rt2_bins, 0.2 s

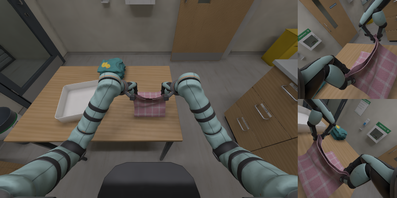R 480 -74 948, 1 14 -99, 95 30 5, 0, tips 13 28 104, 18 38 104, 3 36 105. L 480 72 948, 0 -14 -99, -95 31 -5, 0, tips 14 -27 104, 18 -38 104, 4 -36 104. Base. Head 0 48. Camera 115 0 1402, 60 0 -80, 0 -100 0

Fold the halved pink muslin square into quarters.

0 137 128 121 126 132 128 255 128 128 128 128 128 128 128 128 128 137 127 121 129 132 128 255 128 128 128 128 128 128 128 128 128 128 128 128 128 128
